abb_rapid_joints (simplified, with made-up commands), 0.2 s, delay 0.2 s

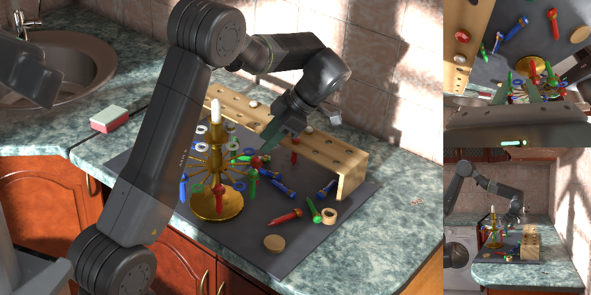R joints 18 43 67 27 91 46, 550 -116 163, -16 52 -84, -93 -35 -4, 38. Torso joints 496. Base. Camera -538 -454 996, 74 30 -60, 38 -92 0
MoveAbsJ [18.0,42.7,66.6,26.5,90.7,46.1], v10, fine, tool0;
g_MoveTo 37.9;
Set_torso [495.8];
Set_base [0.0,0.0,0.0];

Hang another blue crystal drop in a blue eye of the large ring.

MoveAbsJ [15.2,39.8,75.3,6.8,71.4,29.3], v400, fine, tool0;
